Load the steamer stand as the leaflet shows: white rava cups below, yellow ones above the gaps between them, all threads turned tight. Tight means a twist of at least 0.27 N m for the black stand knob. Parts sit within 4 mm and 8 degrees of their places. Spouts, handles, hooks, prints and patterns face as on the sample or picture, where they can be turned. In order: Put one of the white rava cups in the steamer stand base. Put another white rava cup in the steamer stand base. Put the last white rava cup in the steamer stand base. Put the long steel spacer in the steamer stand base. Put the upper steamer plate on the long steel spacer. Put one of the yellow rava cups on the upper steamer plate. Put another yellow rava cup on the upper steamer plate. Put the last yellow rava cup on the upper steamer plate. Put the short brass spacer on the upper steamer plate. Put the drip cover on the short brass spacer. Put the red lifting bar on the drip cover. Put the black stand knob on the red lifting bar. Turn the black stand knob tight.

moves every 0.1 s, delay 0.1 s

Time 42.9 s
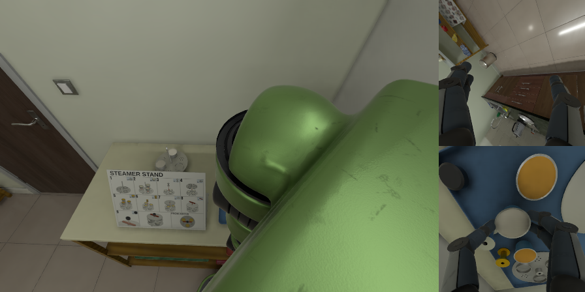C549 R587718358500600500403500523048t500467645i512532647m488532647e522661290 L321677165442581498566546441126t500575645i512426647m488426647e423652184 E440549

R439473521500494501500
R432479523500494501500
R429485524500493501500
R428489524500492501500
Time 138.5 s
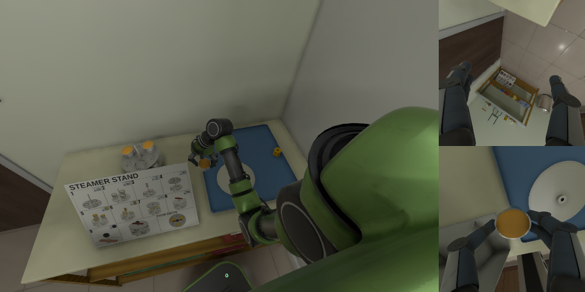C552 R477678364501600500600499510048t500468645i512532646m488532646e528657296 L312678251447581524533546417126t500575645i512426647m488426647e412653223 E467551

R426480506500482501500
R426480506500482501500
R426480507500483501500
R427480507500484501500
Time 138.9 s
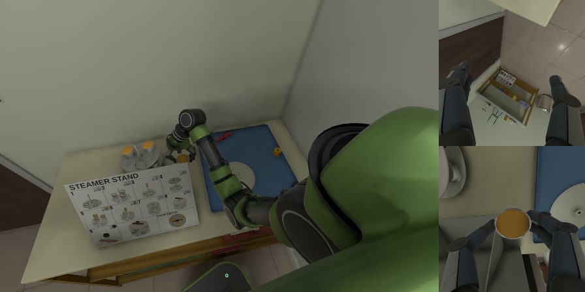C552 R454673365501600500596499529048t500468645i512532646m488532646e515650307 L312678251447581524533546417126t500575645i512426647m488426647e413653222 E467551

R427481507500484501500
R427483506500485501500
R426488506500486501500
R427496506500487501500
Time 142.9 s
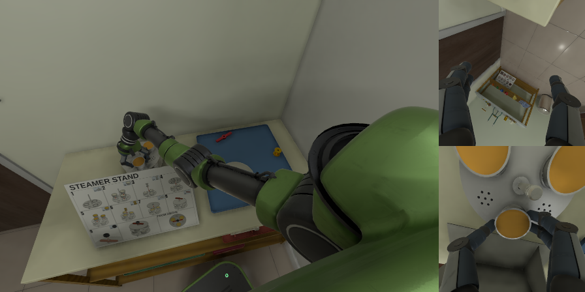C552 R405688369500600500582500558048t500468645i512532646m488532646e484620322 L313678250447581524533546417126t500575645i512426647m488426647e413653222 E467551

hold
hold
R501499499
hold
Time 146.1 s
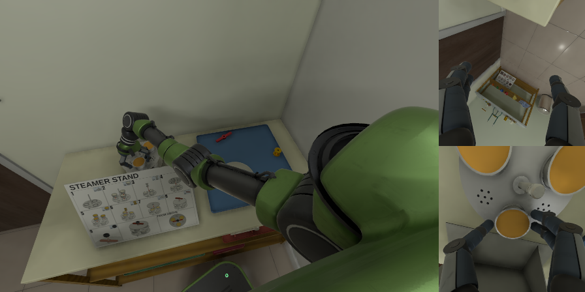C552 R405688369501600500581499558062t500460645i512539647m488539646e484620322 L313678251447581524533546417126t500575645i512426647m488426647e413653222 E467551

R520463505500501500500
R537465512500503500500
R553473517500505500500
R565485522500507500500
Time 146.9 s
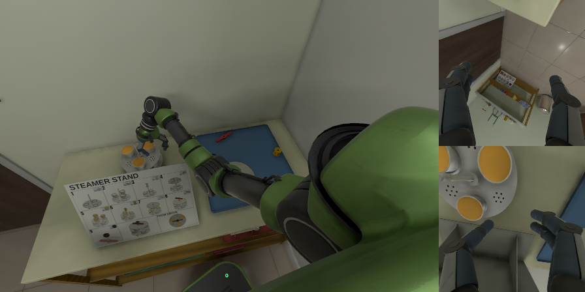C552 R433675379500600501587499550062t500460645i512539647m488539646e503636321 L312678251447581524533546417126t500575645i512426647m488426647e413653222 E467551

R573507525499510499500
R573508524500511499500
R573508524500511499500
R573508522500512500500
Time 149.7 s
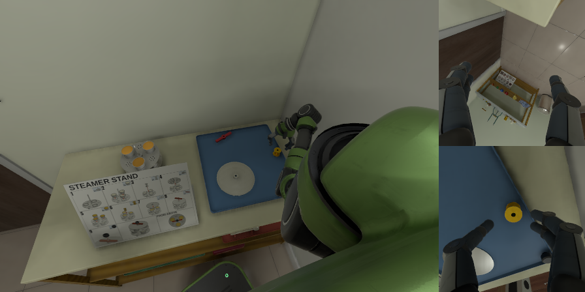C552 R578696404500600500597501477062t500460645i512539647m488539646e562645320 L312678251447581524533546417126t500575645i512426647m488426647e412653222 E467551

hold
hold
hold
hold
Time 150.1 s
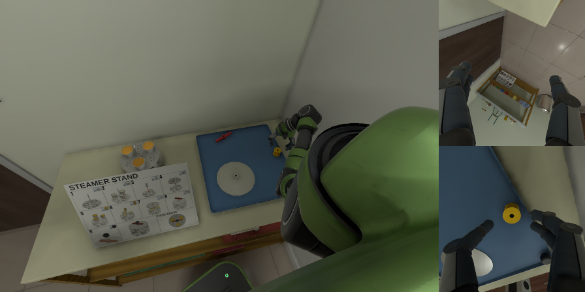C552 R578696404500600500597500477062t500460645i512539647m488539646e562645320 L312678251447581524533546417126t500575645i512426647m488426647e412653222 E467551

hold
hold
R499499499
hold
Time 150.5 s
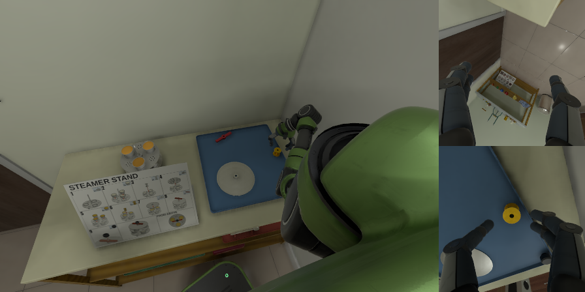C552 R578696404500600500597500477062t500460645i512539647m488539646e562645320 L312678251447581524533546417126t500575645i512426647m488426647e412653222 E467551

hold
R498505498t500505500i500495500m500495500
R498511498
R498516498t500505500i500495500m500495500
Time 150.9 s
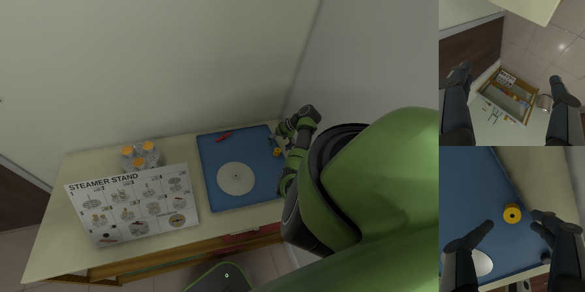C552 R578697404500600500597500477058t500462645i512537647m488537646e562645319 L312678251447581524533546417126t500575645i512426647m488426647e412653222 E467551

R499518498t500505500i500495500m500495500
R499516498t500505500i500495500m500495500
R499513499t500505500i500495500m500495500
Rt500505500i500495500m500495500
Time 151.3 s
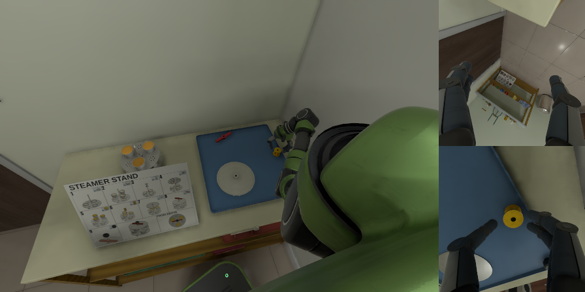C552 R578702403500600500597500477046t500468645i512531647m488531647e562645319 L312678251447581524533546417126t500575645i512426647m488426647e412653222 E467551

R500503499t500505500i500495500m500495500
Rt500505500i500495500m500495500
Rt500505500i500495500m500495500
Rt500504500i500495500m500495500
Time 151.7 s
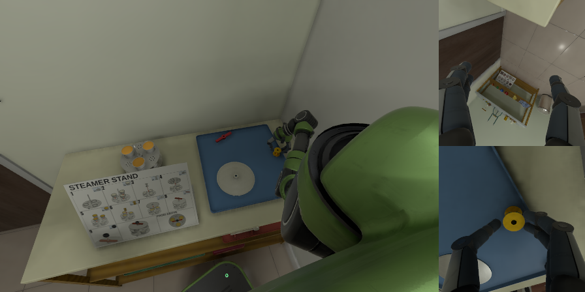C552 R577704403500600500597500477034t500474645i512526647m488526647e562645319 L312678251447581524533546417126t500575645i512426647m488426647e412653222 E467551

Rt500505500i500495500m500495500
Rt500501500i500499500m500499500
Rt500505499i500496499m500497499
Rt500509497i500493498m500494498
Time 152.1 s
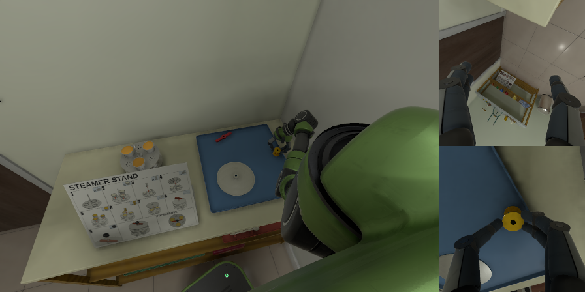C552 R578704403500600500597500477031t500476646i512523647m488524647e562645319 L312678251447581524533546417126t500575645i512426647m488426647e412653222 E467551

Rt500511496i500491497m500492497
hold
Rt500510497i500491498m500490498
R500498499t500508498i500492498m500492498
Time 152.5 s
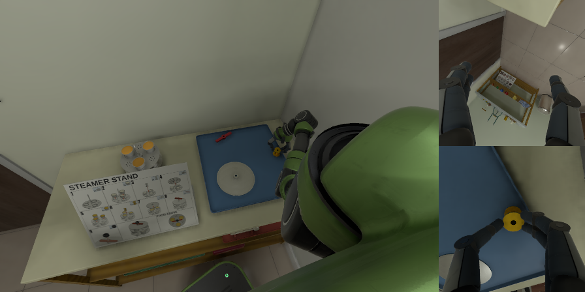C552 R577704403500600500597500477028t500478645i512522647m488523646e562645319 L312678251447581524533546417126t500575645i512426647m488426647e412653222 E467551

R500493499t500507498i500494498m500493498
R498486499m500493498
R491477498
R481471497
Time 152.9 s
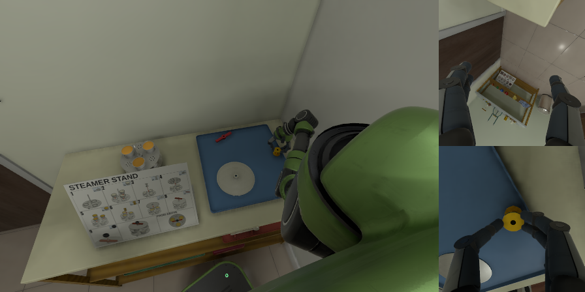C552 R577702403500600500597500477028t500477645i512522646m488523646e562645319 L312678251447581524533546417126t500575645i512426647m488426647e412653222 E467551

R464469495
R449471494
R437474493
R431478492
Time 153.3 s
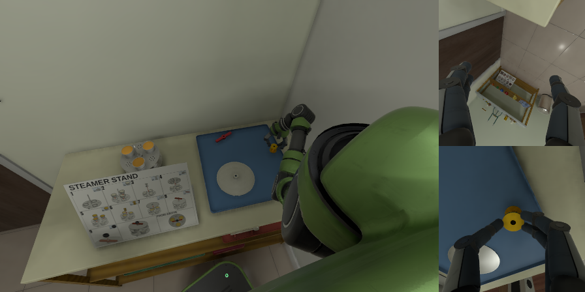C552 R566693402501600500597499477028t500477645i512522646m488523646e555649316 L312678251447581524533546417126t500575645i512426647m488426647e412653222 E467551

R429480491
R428482491
R428483491500501501500
R428483492
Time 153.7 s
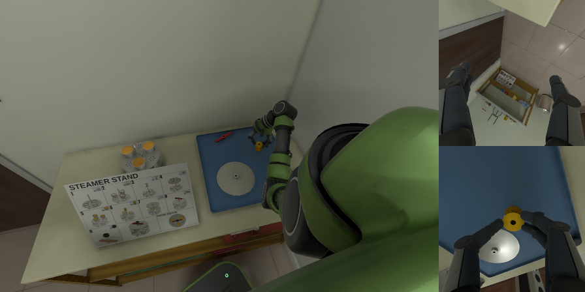C552 R544687400501600500597499477028t500477645i512522646m488523646e547652312 L312678251447581524533546417126t500575645i512426647m488426647e412653222 E467551

R428483492
R427483492
R427483492
R428484491
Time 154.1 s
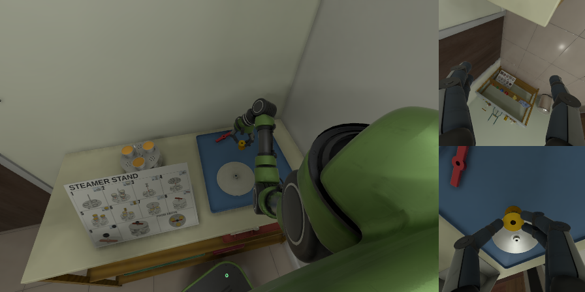C552 R521682397501600500597499477028t500477645i512522646m488523646e540653311 L312678251447581524533546417126t500575645i512426647m488426647e412653222 E467551

R428484492
R428483492
R428483492
R428483492
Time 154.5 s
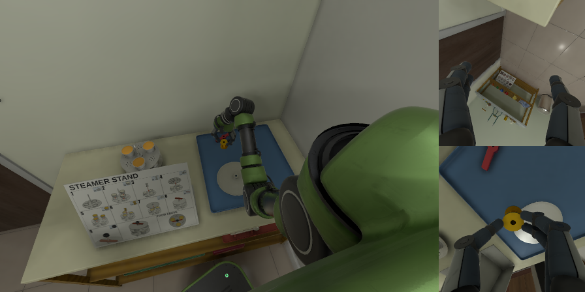C552 R499677395501600500597499476028t500477645i512522646m488523646e532652311 L312678251447581524533546417126t500575645i512426647m488426647e412653222 E467551

R428483492500501501500
R428483491
R428483492
R428483491
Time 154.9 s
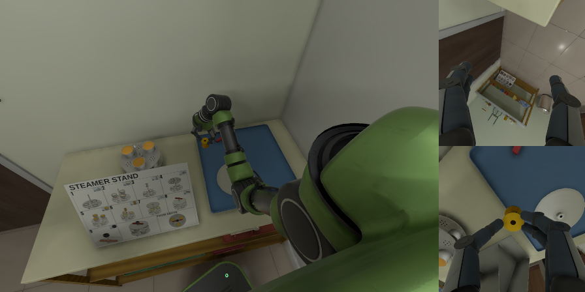C552 R476672392500600500597500476028t500477645i512522646m488523646e523649314 L312678251447581524533546417126t500575645i512426647m488426647e412653222 E467551

R428483492
R428483492
R428483492
R428483492
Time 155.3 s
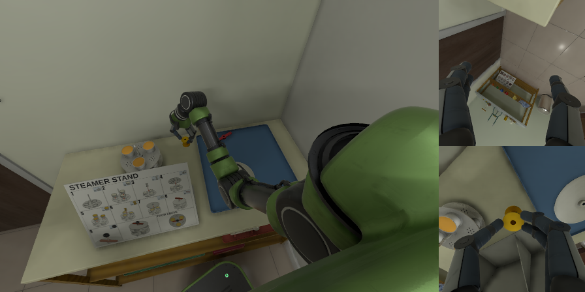C552 R457668390500600500597500476028t500477645i512522646m488523646e514645316 L312678251447581524533546417126t500575645i512426647m488426647e413653222 E467551

R428483492
R428483492
R429484492t500509498i500493499m500492498
R429484491t500510497i500492498m500491498
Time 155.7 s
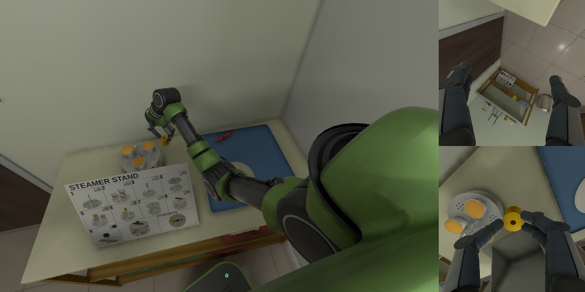C552 R431662387500600500597499476028t500477645i512522646m488523646e499634320 L312678251447581524533546417126t500575645i512426647m488426647e413653222 E467551

R432487492500501501500t500511497
R436489492
R447495493
R459499495m500491497
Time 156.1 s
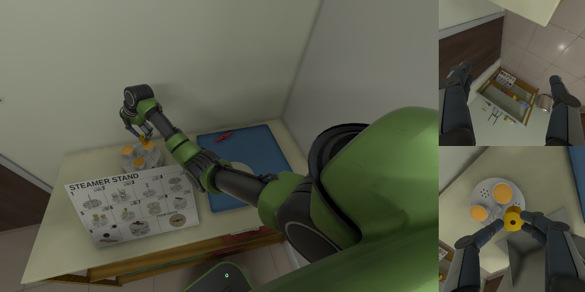C552 R412659384500600499597499475027t500478645i512522646m488523647e489625322 L312678250447581524533546417126t500575645i512426647m488426647e413653222 E467551

R474505496t500506498i500494498m500494498
R485508498t500504499i500495499m500496499
R494508498t500498503i500500502m500501502
Ri500501503m500501503
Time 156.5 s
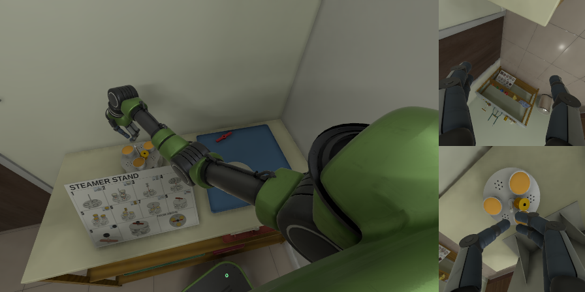C552 R401660383500600500597500475006t500490642i512512644m488513644e482618322 L313678251447581524533546417126t500575645i512426647m488426647e413653222 E467551

Rt500499503i500500502m500500502
Rt500502501i500497501m500497501
Rt500504500i500495500m500496500
Rt500505500i500495500m500495500
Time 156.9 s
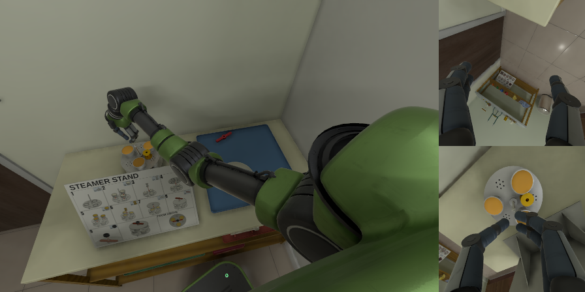C552 R400661383500600500597500475007t500488645i512512647m488513647e482618322 L313678250447581524533546417126t500575645i512426647m488426647e413653222 E467551

Rt500504500i500495500m500495500
Rt500504500i500495500m500495500
R502495499t500503500i500496500m500495500e499493501 L502495500e499496501
R502489499t500503499i500497499m500498499e499487501 L502489500e499490501
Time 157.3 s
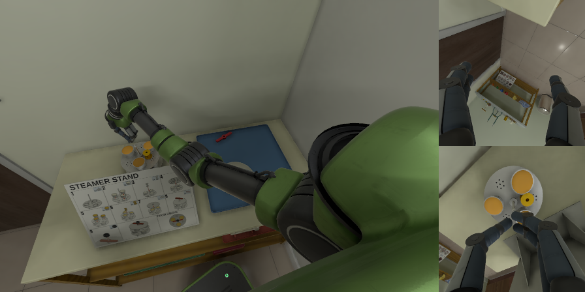C552 R400661383500600500597500475000t500493645i512507647m488508647e482618322 L313678251447581524533546417126t500575645i512426647m488426647e413653222 E467551

R502483499t500507497i500494498m500495498e499481501 L502483500e499484501
R502483499t500511495i500491496m500492496e499481501 L502483499e499483501
Rt500507497i500495497m500495498
Rt500501500i500499499m500499500 L501494499
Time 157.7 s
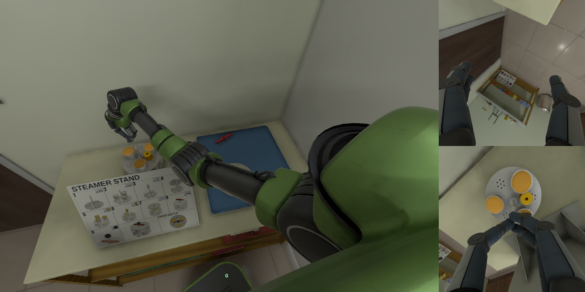C552 R401657386500600500596500473000t500497644i512504646m488504646e482614323 L311674256448581525531546417126t500575645i512426647m488426647e411649225 E467551

hold
hold
hold
hold
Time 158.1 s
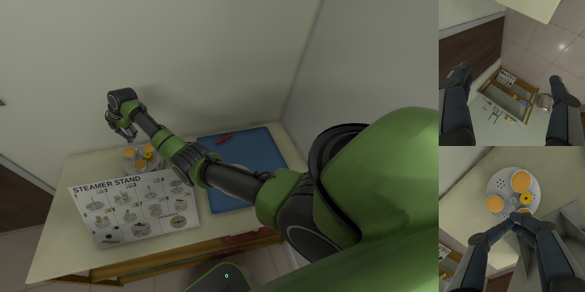C552 R402656387500600500596500473000t500496645i512505646m488505646e483613325 L313674256447581525532546417126t500575645i512426647m488426647e413648227 E467551

R508503499500502500500t500501499m500499499
R515509499500505499500t500493501i500506501m500506501
R523515500500510498500t500481501i500518501m500518501
R527520500499513498500t500476501i500524501m500524501
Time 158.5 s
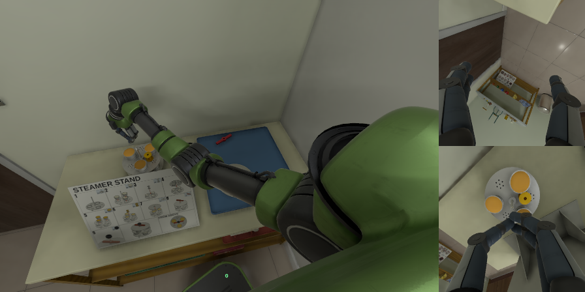C552 R404658387500600500596500471000t500492645i512507646m488508647e485616324 L313674256447581525532546417126t500575645i512426647m488426647e413648227 E467551

R527525500499515498500t500479500i500520500m500520500
R524530499499514498500
R516534499500510498500
R509536499
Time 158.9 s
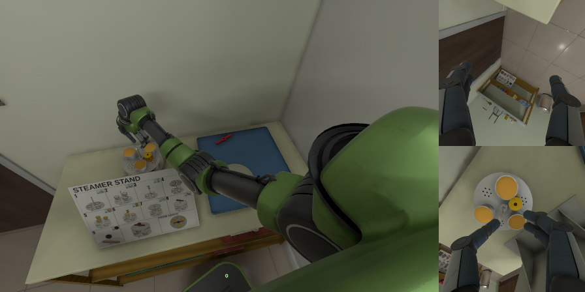C552 R412666387502600498590497457044t500469646i512529647m488530647e490623322 L313674256447581525532546417126t500575645i512426647m488426647e413648227 E467551

R505535499i500501500
R502531499
R502524499
R502517499
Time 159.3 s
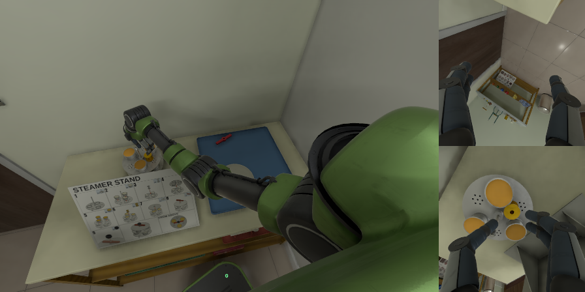C552 R413677387504600498589496454046t500468646i512530647m488531647e490624321 L313674256447581525532546417126t500575645i512426647m488426647e413648227 E467551

R502510500
hold
hold
hold
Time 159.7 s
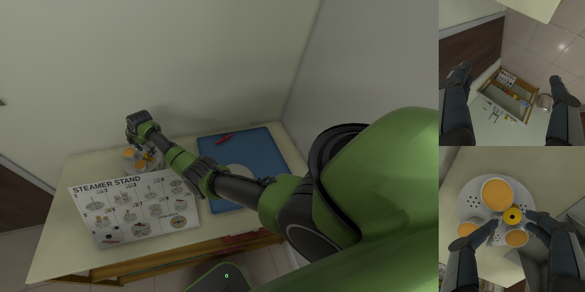C552 R413680387503600499589496454046t500468646i512530647m488531647e491625321 L313674256447581525532546417126t500575645i512426647m488426647e413648227 E467551

hold
hold
hold
R503499499
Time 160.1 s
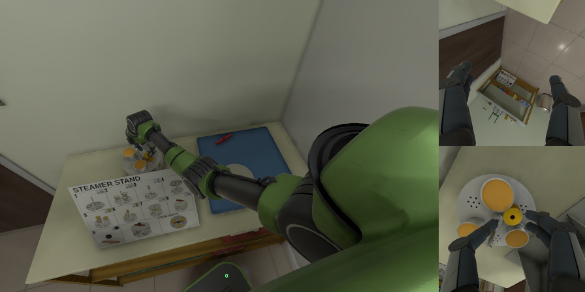C552 R413681387503600499589496454046t500468646i512530647m488531647e491625321 L313674256447581525532546417126t500575645i512426647m488426647e413648227 E467551

hold
hold
hold
hold
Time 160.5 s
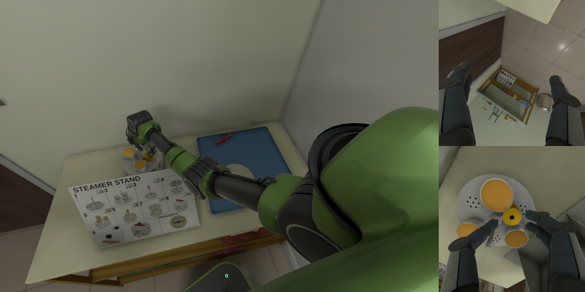C552 R413681387503600499589496454046t500468646i512530647m488531647e491625321 L313674256447581525532546417126t500575645i512426647m488426647e413648227 E467551

R502504499
R502508499
R502511499
R502511499
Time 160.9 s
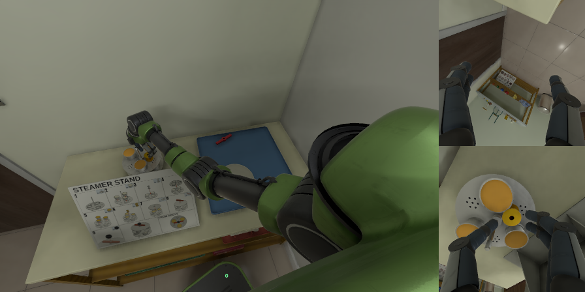C552 R413682387503600499589496454046t500468646i512530647m488531647e491625321 L313674256447581525532546417126t500575645i512426647m488426647e413648227 E467551

R502510499
R502508499
hold
hold
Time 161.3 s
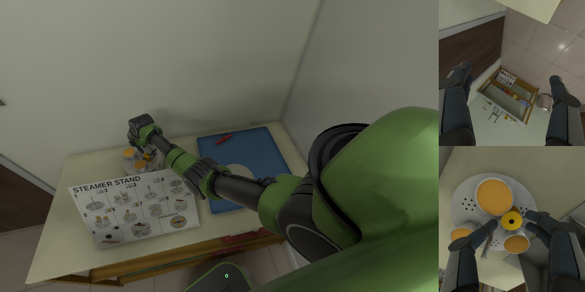C552 R414685387503600499589496454046t500468646i512530647m488531647e491625321 L313674256447581525532546417126t500575645i512426647m488426647e413648227 E467551

hold
hold
R501500499t500504500i500495500m500495500
Rt500505500m500494500
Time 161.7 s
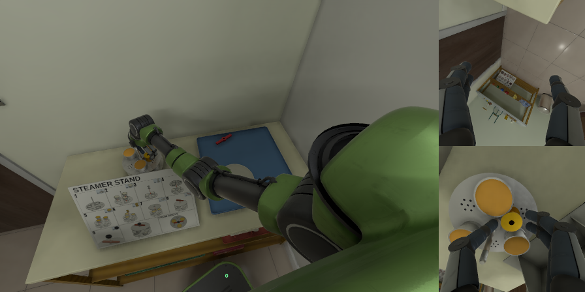C552 R414686387503600499589496454046t500468646i512530647m488531647e491625320 L313674256447581525532546417126t500575645i512426647m488426647e413648227 E467551

Rt500505500i500495500m500494500
Rt500505500i500495500m500494500
Rt500505500i500495500m500494500
Rt500505500i500495500m500494500
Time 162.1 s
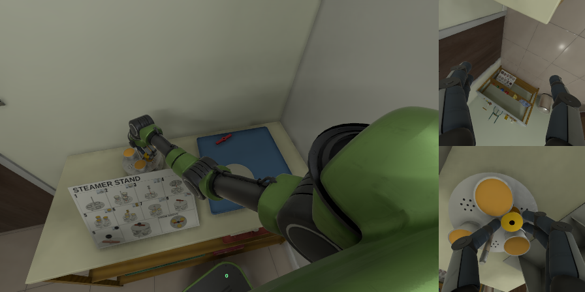C552 R413686387503600499589496454033t500474646i512524647m488523647e491625320 L313674256447581525532546417126t500575645i512426647m488426647e413648227 E467551

Rt500501500i500494500m500499500
Rt500503499i500498499m500497499
Rt500507498i500496499m500495498
Ri500497498
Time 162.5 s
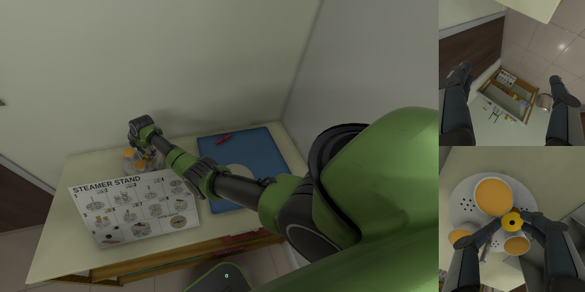C552 R413686387503600499589496454030t500475646i512522647m488522647e491625321 L313674256447581525532546417126t500575645i512426647m488426647e413648227 E467551

R502498498t500506499i500497499m500496499
R502495498
R502491498
R501484499t500505498
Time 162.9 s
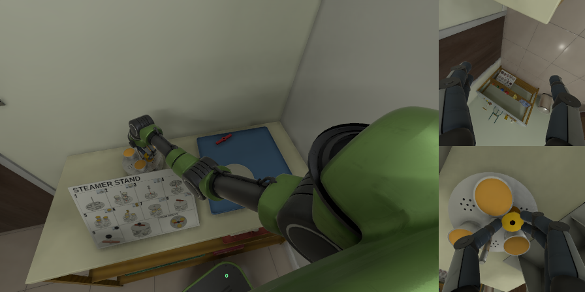C552 R414686387503600499589496454029t500476646i512522647m488522647e491626320 L313674256447581525532546417126t500575645i512426647m488426647e413648227 E467551

R501479500
R501472500
R501468500
R502465499
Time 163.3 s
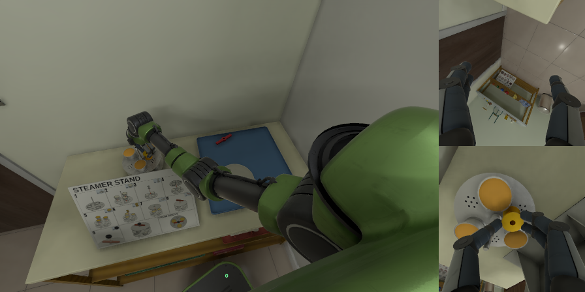C552 R413679387503600499589496454029t500476645i512522647m488522647e491625320 L313674256447581525532546417126t500575645i512426647m488426647e413648227 E467551

R502464499
R502464499
R500465500499499500500
R494470500499498500500
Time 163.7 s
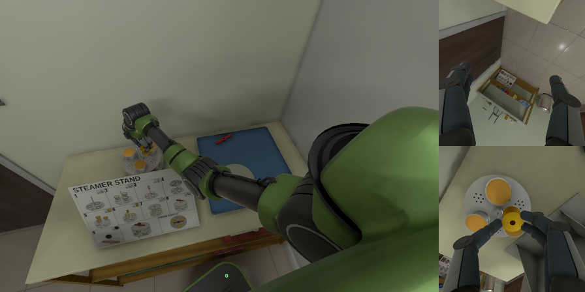C552 R413668387503600499589497454029t500476645i512522647m488522647e490624321 L313674256447581525532546417126t500575645i512426647m488426647e413648227 E467551

R486476501500497500500
R480485501500496500500
R477492501
R480497501
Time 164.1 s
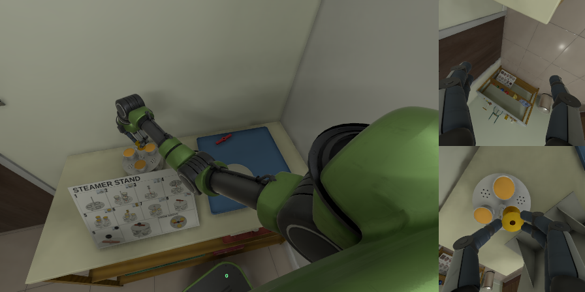C552 R410662387503600498590496456029t500476645i512522647m488522647e487620323 L313674256447581525532546417126t500575645i512426647m488426647e413648227 E467551

R484499501500498501500
R491499501
R496499500
hold
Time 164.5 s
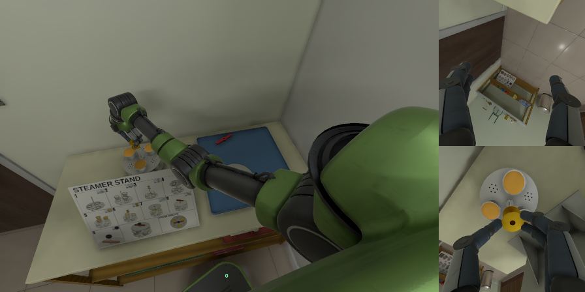C552 R404662388503600498591496459029t500476645i512522647m488522647e483614324 L313674256447581525532546417126t500575645i512426647m488426647e413648227 E467551

hold
hold
R501502500500500499500
R501506500499500498500
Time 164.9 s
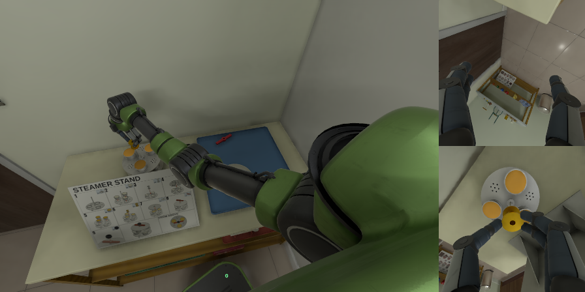C552 R403662388503600498591497459029t500476645i512522647m488522647e483614324 L313674256447581525532546417126t500575645i512426647m488426647e413648227 E467551

R501508500
R502508500
hold
R502503499
